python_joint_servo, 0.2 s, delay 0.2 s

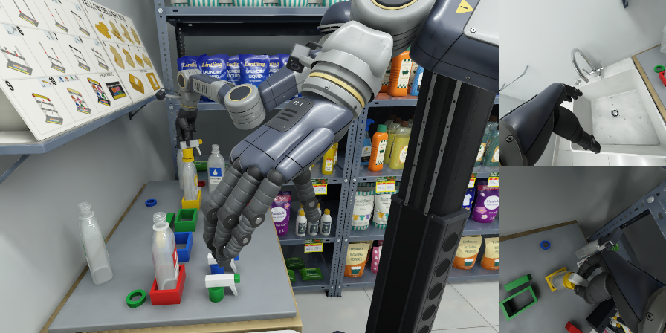R joints 11 66 69 69 -62 -78 9, 451 -577 282, -4 27 -96, 16 -95 -27, 14, tips 16 33 124, 23 61 124, 7 61 125, -10 42 56, -22 42 51. L joints 51 75 -74 108 51 -86 48, 518 197 399, 0 0 -100, -100 0 0, 96, tips 15 12 123, 21 -106 124, 4 -106 125, -13 -107 122, -28 -104 102. Torso joints 827. Base. Camera 637 416 563, -38 -85 -36, -91 41 -1
right.servo_j([0.184, 1.143, 1.199, 1.197, -1.085, -1.358, 0.151])
right.gripper.move(0.014)
right.move_thumb(0.016, 0.033, 0.124)
right.move_index(0.023, 0.061, 0.124)
right.move_middle(0.007, 0.061, 0.125)
right.move_ring(-0.010, 0.042, 0.056)
right.move_little(-0.022, 0.042, 0.051)
left.servo_j([0.896, 1.301, -1.286, 1.882, 0.889, -1.495, 0.844])
left.gripper.move(0.096)
left.move_thumb(0.015, 0.012, 0.123)
left.move_index(0.021, -0.106, 0.124)
left.move_middle(0.004, -0.106, 0.125)
left.move_ring(-0.013, -0.107, 0.122)
left.move_little(-0.028, -0.104, 0.102)
torso.move(0.827)
base.move(0.000, 0.000, 0.000)

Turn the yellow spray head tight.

right.servo_j([0.187, 1.148, 1.198, 1.192, -1.090, -1.366, 0.161])
right.gripper.move(0.000)
right.move_thumb(0.017, 0.059, 0.114)
right.move_index(0.022, 0.051, 0.121)
right.move_middle(0.006, 0.046, 0.118)
right.move_ring(-0.010, 0.043, 0.055)
right.move_little(-0.021, 0.041, 0.052)
left.servo_j([0.897, 1.300, -1.286, 1.883, 0.889, -1.495, 0.844])
